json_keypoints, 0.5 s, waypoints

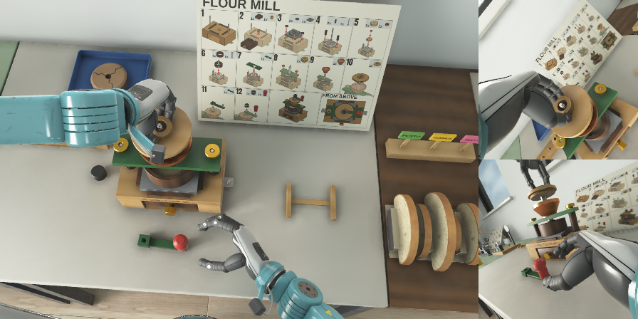R 320 -53 49, 4 91 -42, 97 6 23, 54, tips 15 12 124, 24 81 125, 7 82 125. L 480 33 256, 2 0 -100, -97 26 -2, 33, tips 16 -21 124, 24 -71 125, 6 -68 125. Base. Camera 119 -123 918, 42 1 -91, 6 -100 2
{"right": {"points": [314.8, -162.0, 99.7, 284.0, -55.4, 40.7, 355.9, -50.9, 57.8], "thumb": [14.9, 12.3, 124.2], "index": [24.2, 81.1, 125.1], "middle": [6.7, 81.7, 124.9]}, "left": {"points": [477.3, 32.4, 375.8, 453.7, 39.5, 255.4, 505.4, 25.6, 256.3], "thumb": [15.9, -20.8, 124.3], "index": [23.8, -70.5, 125.4], "middle": [6.2, -68.1, 125.0]}, "base": [0.0, 0.0, 0.000]}

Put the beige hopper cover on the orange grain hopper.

{"right": {"points": [314.5, -161.4, 100.2, 283.8, -54.9, 41.4, 355.5, -50.4, 58.5], "thumb": [15.2, 12.7, 124.0], "index": [24.2, 81.2, 125.1]}, "left": {"points": [476.1, 33.6, 361.0, 460.4, 37.7, 240.5, 498.6, 27.9, 241.6], "thumb": [18.3, -42.8, 119.2], "index": [22.4, -58.4, 122.3], "middle": [5.6, -59.1, 121.3]}, "base": [0.3, 0.0, 0.000]}
